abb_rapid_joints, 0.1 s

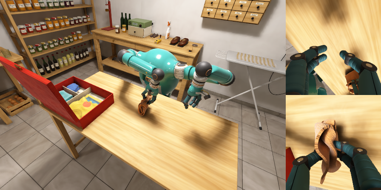R joints 147 15 -88 68 115 -98 -8, 444 127 97, 0 -22 -98, 0 98 -22, 5, tips 0 -18 145, 12 5 145, -12 3 146. L joints 123 102 -62 102 -68 113 5, 438 395 194, -1 0 -100, 86 -50 -1, 28, tips 0 23 145, 12 -22 147, -12 -22 147. Torso joints 325. Base. Camera 1073 424 714, -69 -37 -63, -51 86 5
T_ROB_R: MoveAbsJ [147.0,15.1,-88.5,67.8,115.3,-98.0,-8.5], vmax, fine, tool0;
T_ROB_R: g_MoveTo 4.8;
T_ROB_R: Set_thumb [0.0,-17.8,145.4];
T_ROB_R: Set_index [11.5,5.0,145.3];
T_ROB_R: Set_middle [-11.5,3.2,145.9];
T_ROB_L: MoveAbsJ [123.2,101.9,-61.6,101.8,-67.9,113.2,4.5], vmax, fine, tool0;
T_ROB_L: g_MoveTo 27.8;
T_ROB_L: Set_thumb [0.0,22.8,145.4];
T_ROB_L: Set_index [11.5,-22.0,146.6];
T_ROB_L: Set_middle [-11.5,-22.2,146.9];
Set_torso [325.4];
Set_base [0.0,0.0,0.0];

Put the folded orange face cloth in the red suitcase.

T_ROB_R: MoveAbsJ [148.1,20.1,-86.8,71.7,116.8,-97.6,-8.5], vmax, fine, tool0;
T_ROB_R: g_MoveTo 0.4;
T_ROB_R: Set_thumb [0.0,2.4,136.4];
T_ROB_R: Set_index [11.5,-6.9,139.6];
T_ROB_R: Set_middle [-11.5,-10.0,139.6];
T_ROB_L: MoveAbsJ [123.1,101.9,-61.6,101.8,-67.9,113.2,4.5], vmax, fine, tool0;
T_ROB_L: g_MoveTo 27.5;
T_ROB_L: Set_thumb [0.0,22.9,145.4];
T_ROB_L: Set_index [11.5,-22.4,146.5];
T_ROB_L: Set_middle [-11.5,-22.3,146.8];
Set_base [0.0,-0.1,0.0];
